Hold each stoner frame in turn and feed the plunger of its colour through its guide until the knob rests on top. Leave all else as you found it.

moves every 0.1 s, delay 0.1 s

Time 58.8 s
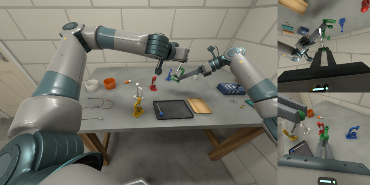C539 R568579383428563530557529577010e619566283 L566544379572537559432516572020e437517361

R488481483499495507500e497505501 L526457515512517490500
R485477480499492512500 L527459513511517490500
R484477479499490515500 L526464512511517490500
R485479480499490516500 L523470510510516491500
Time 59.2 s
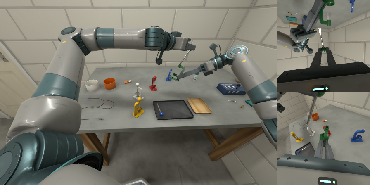C539 R564573378421556524549535580010e620568283 L576530385586521547450511586020e433520362

R487482483499490516500 L511486504508512493500
R489485486499491514500 L500502499506508495500
R493490491499493510500 L495507496
R497494495
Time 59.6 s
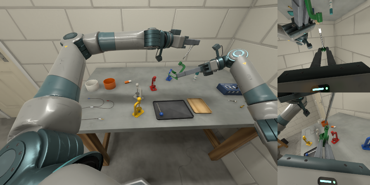C539 R560567373410541514533543584010e617572284 L579526387593510536463506593020e432525363

hold
R501498497
hold
hold
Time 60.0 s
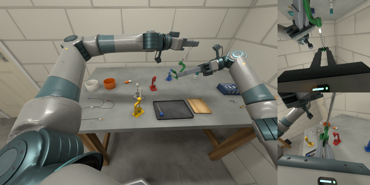C539 R559566372409539512530544585010e616572285 L578526387593509535464506593020e431528363

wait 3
L500500498
L500501499
L499502498
L498503498
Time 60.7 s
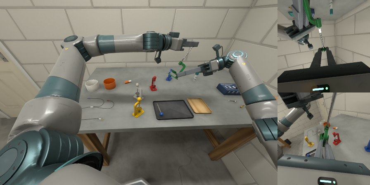C539 R559566372409539512530544584010e616572285 L578527387593509535464506593020e431528363

L497504497
L497504497
L498503497e499501500
hold
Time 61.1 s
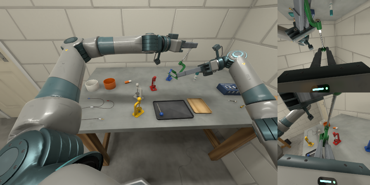C539 R559566372409539512530545584010e616572285 L577529386593509535464506593020e430529364

hold
hold
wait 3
L498503496501501501500
L495509494
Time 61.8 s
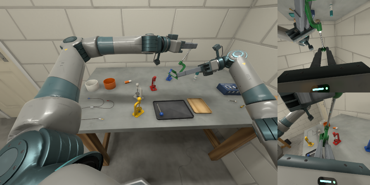C539 R559566372409539512530545584010e616572285 L577529386593509535464506593020e430529363

L491516493
L487520492
L485523492e488528502
L485523491e488535503
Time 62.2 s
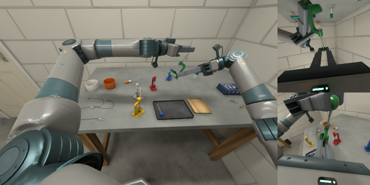C539 R559566372409539512530545584010e616572285 L575533385593510535465505593020e427532363

L486522492e489534502
L488519492e490528501
L491514494e492522500
L493510495e495517500
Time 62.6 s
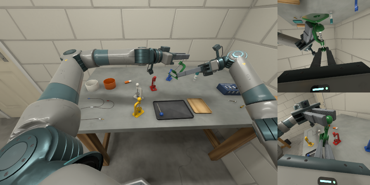C539 R559567372409539512530545584010e616572285 L569542382593510535465505593020e422543364

L496506496e497512500
L497503497e499509500
Le501506500
L500500498
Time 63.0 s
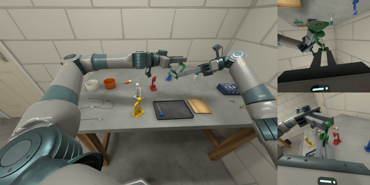C539 R559566372409539512530544584010e616572285 L567545381593510535465505593020e420548364

hold
hold
hold
L500500498500500501514
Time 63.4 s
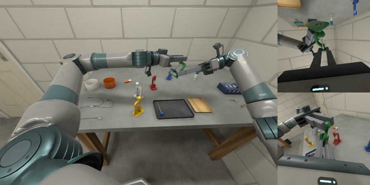C539 R559565372409539512530545584010e616571285 L567544381593509535465505593020e420547364

hold
hold
hold
hold
hold
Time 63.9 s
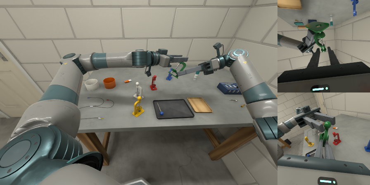C539 R559565372409539512530544584010e616571285 L567544381593510535465505593034e420547364

R502503501501502497500 L493491498
R505508505502505494500 L486485499499500499500
R508513508502507491500 L485487503494497498500
R510516510503508489500 L488497508489494497500
R513519513503509488500 L494504512484491497500
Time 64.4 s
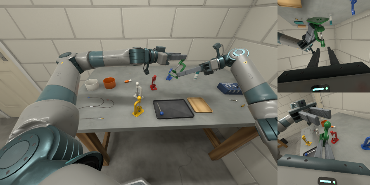C539 R561567374412544516536541584010e617571284 L563541382593510535464507593034e416545362

R516522515503509487500 L497508513482490496500
R516523516503509487500 L499508512481490496500
R516524516503509487500 L498508512481490495500
R515524516503509488500 L498509512481489495500
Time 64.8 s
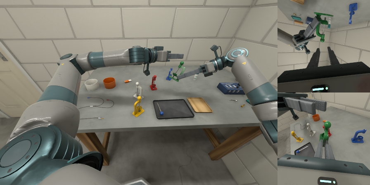C539 R565575379422556527551532580010e620570282 L561543386589514543455528585034e418547363

R516525515503510488500 L498510512481489496490
R516525515503510488500 L499509512481489496500
R515525515503509487500 L499509512481489496500e511501504
R513525514503509487500 L499509512480489495500e511501504
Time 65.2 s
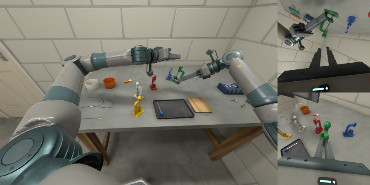C539 R571585386435566537564521574010e622571281 L561547391584520550447549569024e421549364

R512524512503509487500 L498508512481489495500e511499503
R510523509503509488500 L498509512481490495500e512501503
R509522507503509489500 L499510511481490496500
R506518504502506491500 L499508512480490496500
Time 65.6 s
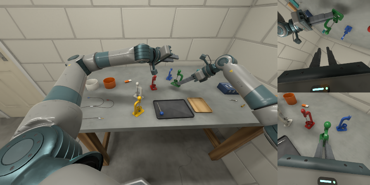C539 R575594391451574546574507567010e622571280 L560550396579528555443567547024e424549365

R503517501501504495500 L499509511480489496500
R501514500 L499509511481489496500
R501510499 L499510511481489496500
L499510512481489495500
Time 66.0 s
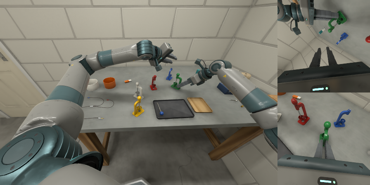C539 R577601392460577550578500563010e623574279 L560554401573538557442579522024e428549366

R500501498 L499509511481490495500
L499509511481490495500
L499509511481490496500
L499509511480489496500
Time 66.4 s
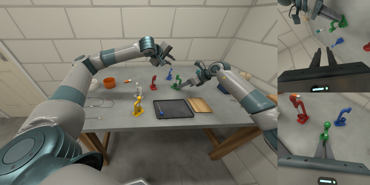C539 R577602392460577550578500563010e623575279 L559558405569547556446584495024e432550367

L499509511480489496500
L500510511481489495500
L499510511481489495500
L499509511481490495500
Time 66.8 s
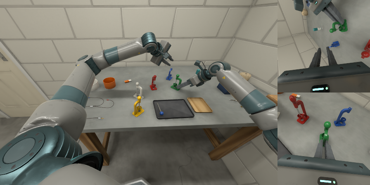C539 R577602392460577550578501563010e623575279 L559562410564557552453582467024e435550368

L499508511481490496500
L499509511481490496500
L500509511481489496500
L500510511481489495500
